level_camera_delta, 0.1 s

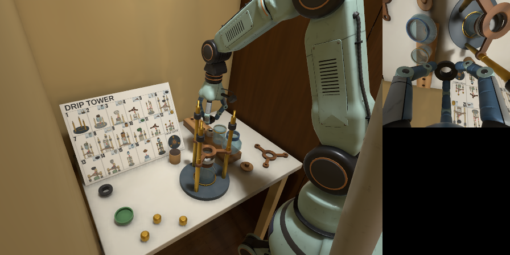R 87 457 742, -1 100 1, -97 -1 -26, 42, tips 0 -29 146, 25 14 146, -26 15 146. Base. Camera 659, 2 56 83, 100 -4 0

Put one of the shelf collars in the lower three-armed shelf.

R516454464499483499485t500509497i490494497m512493495 B500500500
